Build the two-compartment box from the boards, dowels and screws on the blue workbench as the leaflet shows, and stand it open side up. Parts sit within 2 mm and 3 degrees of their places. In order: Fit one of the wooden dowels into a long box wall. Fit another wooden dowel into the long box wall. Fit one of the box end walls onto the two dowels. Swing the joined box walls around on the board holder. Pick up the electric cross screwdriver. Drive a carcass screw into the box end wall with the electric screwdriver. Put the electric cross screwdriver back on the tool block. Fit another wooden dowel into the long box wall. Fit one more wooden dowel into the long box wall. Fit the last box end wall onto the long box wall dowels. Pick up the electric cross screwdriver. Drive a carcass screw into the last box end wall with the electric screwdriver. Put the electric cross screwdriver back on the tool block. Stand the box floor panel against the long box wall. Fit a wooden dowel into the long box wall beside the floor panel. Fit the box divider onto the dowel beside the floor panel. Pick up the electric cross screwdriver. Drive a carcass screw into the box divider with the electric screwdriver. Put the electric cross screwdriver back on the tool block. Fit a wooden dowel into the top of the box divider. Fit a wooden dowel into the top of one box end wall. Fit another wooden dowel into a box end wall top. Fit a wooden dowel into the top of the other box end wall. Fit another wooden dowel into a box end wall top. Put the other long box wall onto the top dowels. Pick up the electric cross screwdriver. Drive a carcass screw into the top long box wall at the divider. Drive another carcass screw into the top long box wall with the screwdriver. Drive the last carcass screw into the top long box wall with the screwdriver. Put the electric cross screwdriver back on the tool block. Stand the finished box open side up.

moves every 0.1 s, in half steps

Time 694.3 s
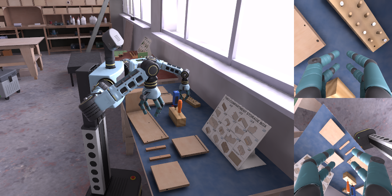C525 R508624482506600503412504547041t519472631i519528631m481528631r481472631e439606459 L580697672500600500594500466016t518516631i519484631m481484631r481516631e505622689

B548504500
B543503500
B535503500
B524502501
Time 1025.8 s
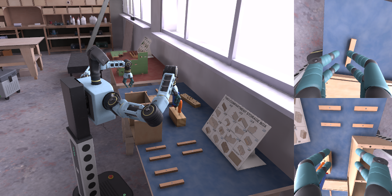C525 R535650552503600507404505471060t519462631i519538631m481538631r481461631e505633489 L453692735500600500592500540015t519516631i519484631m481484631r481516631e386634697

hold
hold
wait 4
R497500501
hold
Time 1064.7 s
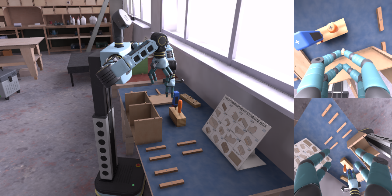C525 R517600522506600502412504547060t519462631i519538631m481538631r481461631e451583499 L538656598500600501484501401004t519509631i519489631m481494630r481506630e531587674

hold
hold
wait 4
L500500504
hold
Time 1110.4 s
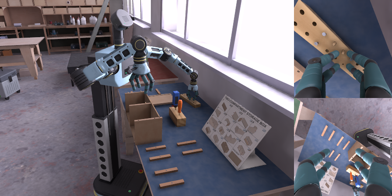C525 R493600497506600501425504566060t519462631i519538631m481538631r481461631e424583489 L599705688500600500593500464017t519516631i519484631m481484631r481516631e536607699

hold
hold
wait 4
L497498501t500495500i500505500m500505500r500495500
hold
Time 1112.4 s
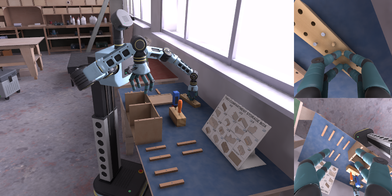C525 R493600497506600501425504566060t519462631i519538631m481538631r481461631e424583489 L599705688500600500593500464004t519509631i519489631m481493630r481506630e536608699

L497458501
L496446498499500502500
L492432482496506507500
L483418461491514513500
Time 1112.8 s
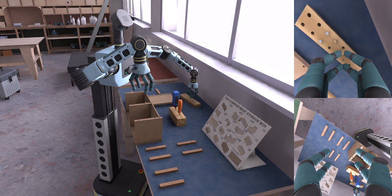C525 R493600497506600501425504566060t519462631i519538631m481538631r481461631e424583489 L599697687500600500593500464004t519509631i519489631m481493630r481506630e534603702

L472412426486526522500
L462412398479536530500
L460410380477542531500
L459406375478542529500
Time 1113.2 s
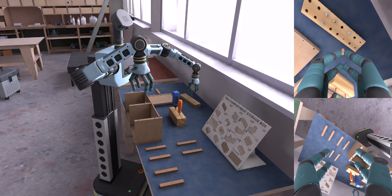C525 R493600497506600501425504566060t519462631i519538631m481538631r481461631e424583489 L594683673486599492585508448004t519509631i519489631m481493630r481506630e535599702

L464400373480536521500e519472469
L467400373483530514500e520466468
L468402371486522504500e519466469
L466408365489514499500e514464471
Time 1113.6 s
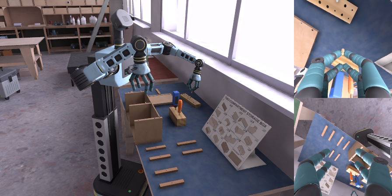C525 R493600497506600501425504566060t519462631i519538631m481538631r481461631e424583489 L589668653476596486574509433004t519509631i519489631m481493630r481506630e538594698

L463414364493508492500
L456422360498504487500
L446430361500504484500
L433436363502504483500
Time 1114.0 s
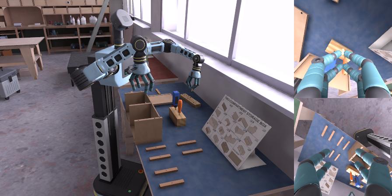C525 R493600497506600501425504566060t519462631i519538631m481538631r481461631e424583489 L583656633480597485572504430004t519509631i519489631m481493630r481506630e540588693

L419444369507510483500
L404454375512518486500e518460430
L389470385520530488500e519458406
L379484391528542490500
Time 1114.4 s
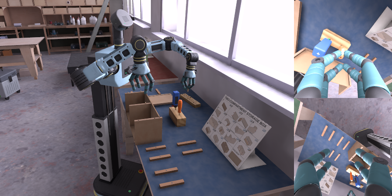C525 R493600497506600501425504566060t519462631i519538631m481538631r481461631e424583489 L568647609490599493565501424004t519509631i519489631m481493630r481506630e543581683

L376498398532552492500
L374506397529556493500
L378512395522556494500
L379516391512552495500
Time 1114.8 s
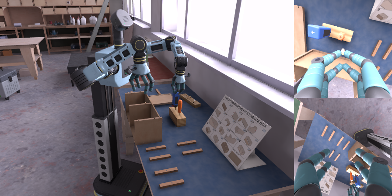C525 R493600496506600501425504566060t519462631i519538631m481538631r481461631e424583489 L548647592495599512540513409004t519509631i519489631m481493630r481506630e544578661

L381516392500546496500
L380516394492540498500
L380514398485536499500
L380512403481532501500
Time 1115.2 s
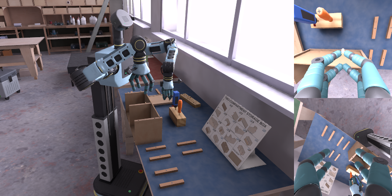C525 R493600497506600501425504566060t519462631i519538631m481538631r481461631e424583489 L529650574501599512517512402004t519509631i519489631m481493630r481506630e540579642

L388510414481528501500
L401506428483522502500
L421504448485516503500
L442502464487512502500
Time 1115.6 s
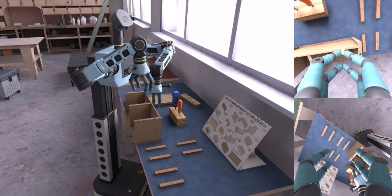C525 R493600496506600501425504566060t519462631i519538631m481538631r481461631e424583489 L512651561502600504503504400004t519509631i519489631m481493630r481506630e535581631

L468500480
hold
hold
L498498504499500502500
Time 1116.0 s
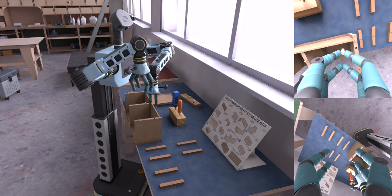C525 R493600497506600501425504566060t519462631i519538631m481538631r481461631e424583489 L508652558501600500500500400004t519509631i519489631m481493630r481506630e534581629

L498498504
hold
B499497503
B498488511
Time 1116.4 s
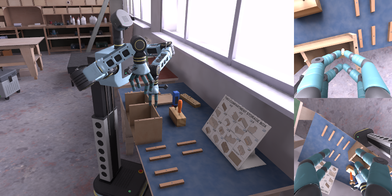C525 R493600497506600501425504566060t519462631i519538631m481538631r481461631e424583488 L508651558500600500500500400004t519509631i519489631m481493630r481506630e534581629

B496476523
B495464534
B494456542
B494452546
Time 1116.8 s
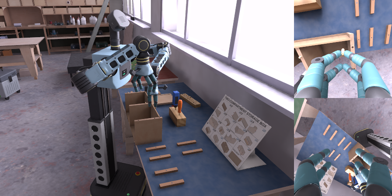C525 R497599491506600501419504559060t519462631i519538631m481538631r481461631e429583476 L506651553500600500509500400004t519509631i519489631m481493630r481506630e526581625

B493452546
B494457542
B495465534
B497476523
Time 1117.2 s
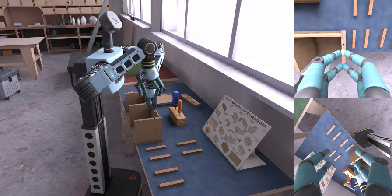C525 R503600481506600503413504549060t519462631i519538631m481538631r481461631e438583459 L505651544500600500521500402004t519509631i519489631m481493630r481506630e516581620

B498489511
hold
hold
hold
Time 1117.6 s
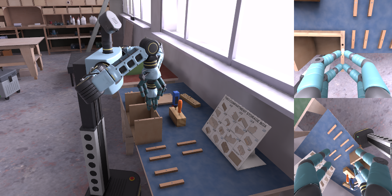C525 R505599481506600502412504547060t519462631i519538631m481538631r481461631e440583457 L505651544500600500523500403004t519509631i519489631m481493630r481506630e514581619

L496500498
hold
hold
hold
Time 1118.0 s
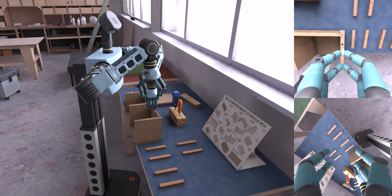C525 R504600480506600503412504547060t519462631i519538631m481538631r481461631e439583457 L505652543500600500523500403004t519509631i519489631m481493630r481506630e514581618

hold
L499524506
L500546504
L499558502
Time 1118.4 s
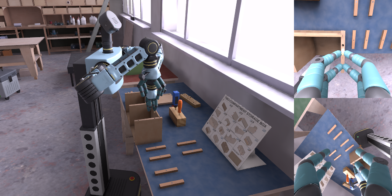C525 R504600481506600502412504547060t519462631i519538631m481538631r481461631e439583457 L505655544500600500523500403004t519509631i519489631m481493630r481506630e514583618

L500550500
L499534502
hold
hold
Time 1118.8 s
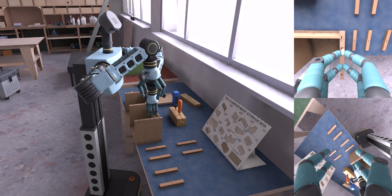C525 R505600480506600502412504547060t519462631i519538631m481538631r481461631e439583457 L506661543500600500523500403004t519509631i519489631m481493630r481506630e515586617

hold
hold
hold
hold
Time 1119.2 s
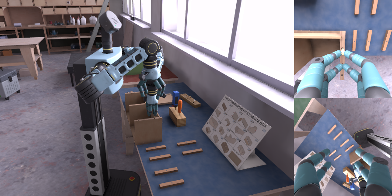C525 R504600481506600502412504547060t519462631i519538631m481538631r481461631e439583457 L506662543500600500523500403004t519509631i519489631m481493630r481506630e515586617

hold
hold
L497498505
hold
L497498505
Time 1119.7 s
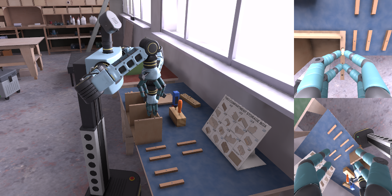C525 R504600481506600502412504547060t519462631i519538631m481538631r481461631e439583457 L505661544500600500523500403004t519509631i519489631m481493630r481506630e515586617

hold
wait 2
L498504504t500494498i500510496m500506497r500494497
L500508504
L500512504
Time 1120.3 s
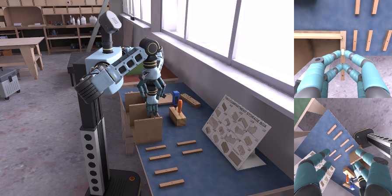C525 R504600480506600502412504547060t519462631i519538631m481538631r481461631e439583457 L505662544500600500523500403003t519509631i519489631m481494630r481506630e515586618

L498510504
L498510504
L496508503
L499506502
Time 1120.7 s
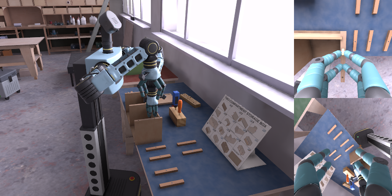C525 R505600480506600502412504547060t519462631i519538631m481538631r481461631e439583457 L506664544500600500523500403003t519509631i519490631m481494630r481506630e515587617

hold
hold
hold
hold
hold
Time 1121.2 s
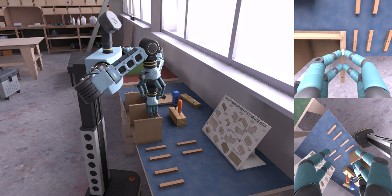C525 R504600480506600502412504547060t519462631i519538631m481538631r481461631e439583457 L506664544500600500523500403003t519509631i519490631m481494630r481506630e515587617

hold
Lt500496498i500507497m500504498r500496498
Lt500499499i500502499m500501499r500499499
Lt500501500i500499500m500499500r500501500
L498500504t500503500i500496500m500497500r500503500
Lt500505500i500495500m500495500r500506500
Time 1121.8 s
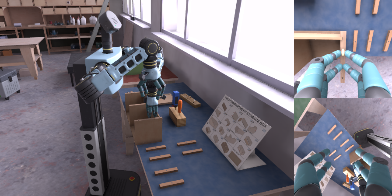C525 R505600480506600502412504547060t519462631i519538631m481538631r481461631e439583457 L506664544500600500523500403007t519511631i519488631m481492630r481508630e515587617

Lt500514500i500486500m500486501r500514501
Lt500511500i500490500m500487501r500513501
hold
Lt500501500m500495500r500505500
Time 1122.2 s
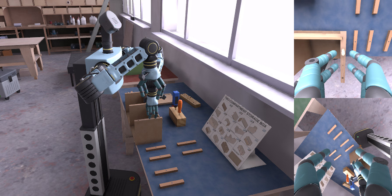C525 R505600481506600502412504547060t519462631i519538631m481538631r481461631e439583457 L506664544500600500523500403029t519523631i519478631m481480631r481519631e515587617

hold
hold
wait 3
L501504503
L507524504
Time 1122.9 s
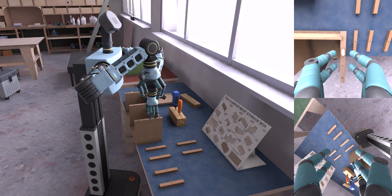C525 R504600480506600502412504547060t519462631i519538631m481538631r481461631e439583457 L506664544500600500523500403030t519523631i519477631m481477631r481523631e515587617

L513546505499500502500
L511566506
L504574505
L500576504
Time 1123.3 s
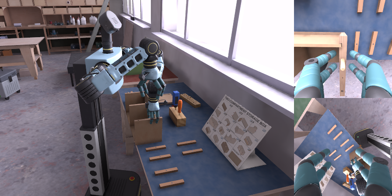C525 R505600481506600502412504547060t519462631i519538631m481538631r481461631e439583457 L507674544499600500523500403030t519523631i519477631m481477631r481523631e515593617

L498570504
L498558504
L496544503
L499532502
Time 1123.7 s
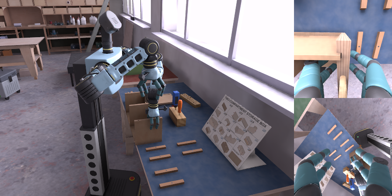C525 R504600480506600502412504547060t519462631i519538631m481538631r481461631e439583457 L507684544499600500523500403030t519523631i519477631m481477631r481523631e514598615

L499526502
L499526502
L498528504
L498532504
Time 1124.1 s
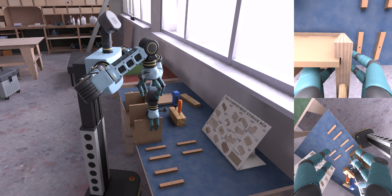C525 R504599481506600502412504547060t519462631i519538631m481538631r481461631e439583457 L508687544500600500523500403030t519523631i519477631m481477631r481523631e513600614

L498536504
L498540504
L498540504
L498538504
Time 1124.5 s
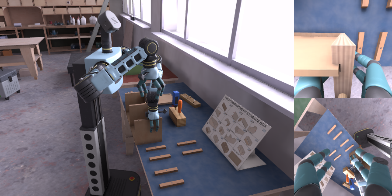C525 R504600481506600502412504547060t519462631i519538631m481538631r481461631e439583457 L508689544500600499523499403030t519523631i519477631m481477631r481523631e513601614

hold
R503500499
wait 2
L497524505
L497496505
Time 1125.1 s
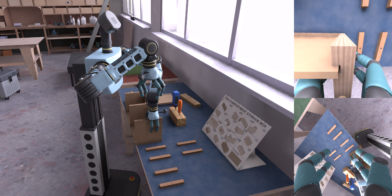C525 R504600481506600502412504547060t519462631i519538631m481538631r481461631e439583457 L508689544501600499523499403030t519523631i519477631m481477631r481523631e513602613

L498460504
L498412504
L498366504
L496342507
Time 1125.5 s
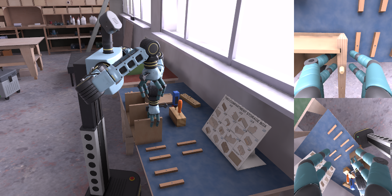C525 R505600480506600503412504547060t519462631i519538631m481538631r481461631e439583457 L508676544500600499523499403030t519523631i519477631m481477631r481523631e514596616

L496342516503502499500t500494500i500505500m500505500r500495500
L499380552515506497500
L504426593527512492500t500495500i500505500m500505500r500495500
L507466629537516491500t500495498i500507498m500506498r500493498
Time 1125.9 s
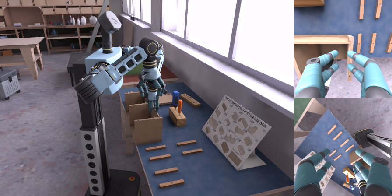C525 R504600480506600503412504547060t519462631i519538631m481538631r481461631e439583457 L508658553503600507519507402019t519517631i519482631m481482631r481518631e516584622

L512484650542518489500t500483493i500525489m500524490r500475489e505458553
L515492661541516491500t500494498i500508497m500508497r500492497e504460564
L518496663538512493500t500505502i500495502m500495502r500505502e503466574
L522500665530504498500e502476592
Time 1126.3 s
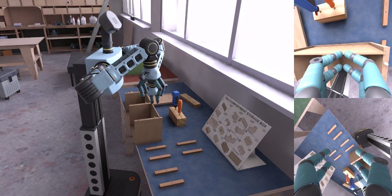C525 R505600480506600503412504547060t519462631i519538631m481538631r481461631e439583457 L511656575509596525512524404003t519510629i519491628m481491628r481508628e517577633

L523506663525498504500m500493503e499484606
L524512666516492509500
L522520665509484512500r500502501
L520526664502476513500
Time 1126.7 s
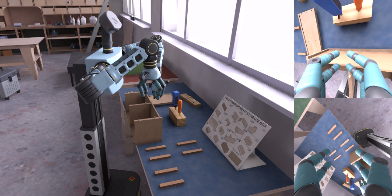C525 R505600480506600503412504547060t519462631i519538631m481538631r481461631e439583457 L515658602505594535514534407016t519516631i519484631m481484631r481515631e516575653

L520532664495468513500
L521534662491458513500
L524534661489452512500e418546656
L531532660490444510500e407558641
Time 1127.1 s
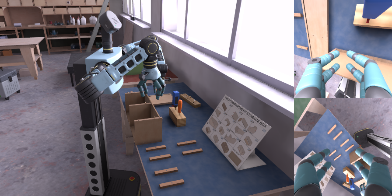C525 R504600481506600503412504547060t519462631i519538631m481538631r481461631e439583457 L520664631489595529534531411016t519516631i519484631m481484631r481516631e507580679

L537530662492440507500e404560618
L544526663496436507500
L549522661497432505500
L557520654497430505500
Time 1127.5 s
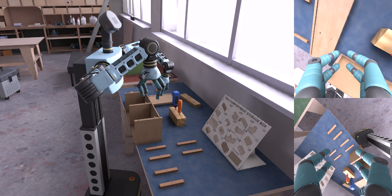C525 R504600481506600502412504547060t519462631i519538631m481538631r481461631e439583457 L526668653478595520559529425016t519516631i519484631m481484631r481516631e492588697

L563520648497428505500
L567528641494430503500
L568540635490430497500
L562558632490432490500
